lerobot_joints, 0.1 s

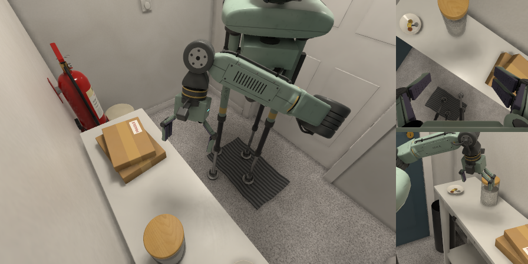R joints -25 110 60 109 -101 -106 102, 618 -244 241, 31 -8 -95, -20 -98 2, 120. Torso joints 576. Camera 963 -165 682, -67 -9 -74, -15 99 1
{"j1.pos": -24.6, "j2.pos": 110.0, "j3.pos": 59.5, "j4.pos": 108.7, "j5.pos": -101.2, "j6.pos": -105.6, "j7.pos": 102.2, "grip.pos": 100, "t1.pos": 575.9}

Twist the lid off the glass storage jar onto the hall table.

{"j1.pos": -24.4, "j2.pos": 108.5, "j3.pos": 62.6, "j4.pos": 104.4, "j5.pos": -93.9, "j6.pos": -102.6, "j7.pos": 109.5, "grip.pos": 100, "t1.pos": 576.4}
